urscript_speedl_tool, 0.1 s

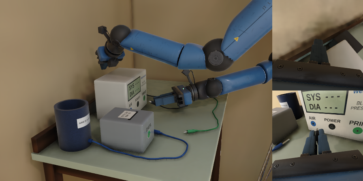R 70 358 974, -98 16 -14, -15 -5 99, 10. L -141 230 1067, -39 59 71, 88 0 48, 0. Base. Camera 421, -1 31 95, 100 4 0

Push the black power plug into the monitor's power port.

speedl(in_tool([-0.002, 0.030, 0.017, -0.54, -0.15, 0.16]), a=5) # right
rq_move(255) # right
speedl(in_tool([0.000, 0.000, 0.000, 0.00, 0.00, 0.00]), a=5) # left
rq_move(255) # left
set_base([0.000, 0.000, 0.00])
